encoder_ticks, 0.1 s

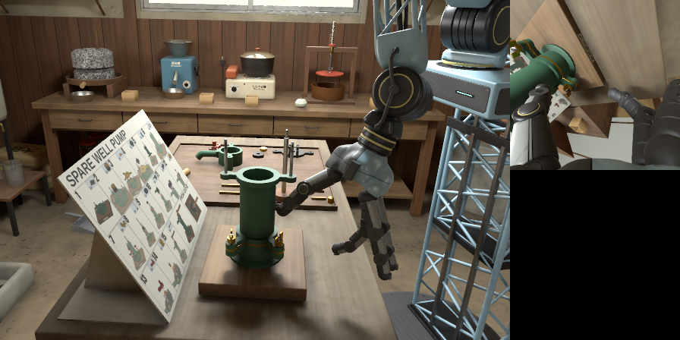R joints -22 46 24 120 -97 32 -6, 582 358 999, 40 -2 -91, -63 72 -30, 103, tips 0 -92 176, 30 124 158, 0 34 178, -30 125 157. Torso joints 706. Base. Camera 859 985 1392, -21 -90 -37, -98 21 2
1803,2574,2322,3413,943,2413,1982,103,0,-92,176,30,124,158,0,34,178,-30,125,157,706,0,0,2048

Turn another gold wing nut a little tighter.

1800,2577,2326,3403,943,2428,2081,92,0,-92,176,30,125,157,0,22,178,-30,125,157,706,0,0,2048
